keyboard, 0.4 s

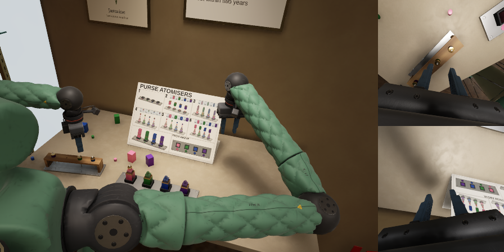R 202 605 915, 0 100 0, -99 0 -16, 40. L -393 663 836, 0 100 0, 45 0 -89, 36. Base. Camera 1638, 3 54 84, 100 -6 0

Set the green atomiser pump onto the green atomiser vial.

R> d1 L> a9 f19 w3 q2
